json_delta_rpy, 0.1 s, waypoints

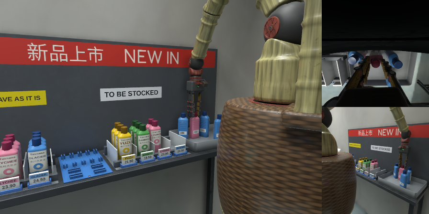R 514 -409 146, 0 0 -100, -39 -92 0, 38. Base. Camera -35 662 368, 58 -80 -16, -81 -59 0

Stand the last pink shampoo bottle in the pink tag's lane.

{"arm": {"position": {"x": 0.8, "y": -0.2, "z": -0.1}, "rotation": {"roll": 0.0, "pitch": 0.1, "yaw": 0.3}, "grip": 0.14}, "base": {"forward": -0.3, "left": 0.5, "turn_left": 0.0}}
